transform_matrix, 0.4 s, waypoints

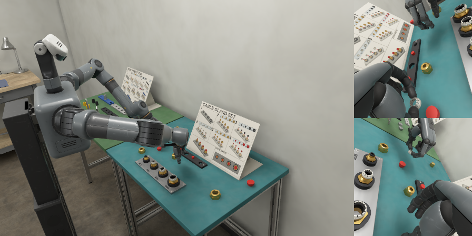R 535 -87 92, 0 -1 -100, 32 95 0, 37, tips 17 20 124, 26 73 125, 6 73 125, -13 40 67. L 526 172 80, 1 0 -100, -67 74 -1, 5, tips 17 -29 108, 25 -59 109, 6 -44 70, -13 -41 62. Base. Camera 68 -1247 959, 34 82 -45, 90 -42 -9
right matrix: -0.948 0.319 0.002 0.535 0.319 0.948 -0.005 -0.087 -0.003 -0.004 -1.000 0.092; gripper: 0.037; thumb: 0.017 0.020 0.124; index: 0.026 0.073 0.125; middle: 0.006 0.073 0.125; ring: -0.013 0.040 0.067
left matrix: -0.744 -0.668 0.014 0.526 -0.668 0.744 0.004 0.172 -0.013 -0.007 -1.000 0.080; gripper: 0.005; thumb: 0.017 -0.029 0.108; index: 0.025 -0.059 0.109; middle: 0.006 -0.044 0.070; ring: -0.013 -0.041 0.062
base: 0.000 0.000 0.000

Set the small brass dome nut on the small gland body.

right matrix: -0.984 0.177 0.007 0.558 0.177 0.984 0.002 0.003 -0.006 0.003 -1.000 0.078; middle: 0.006 0.074 0.125
left matrix: -0.791 -0.611 0.011 0.455 -0.611 0.792 0.004 0.121 -0.011 -0.003 -1.000 0.085; gripper: 0.000; thumb: 0.018 -0.032 0.107; index: 0.025 -0.056 0.108; ring: -0.013 -0.041 0.063
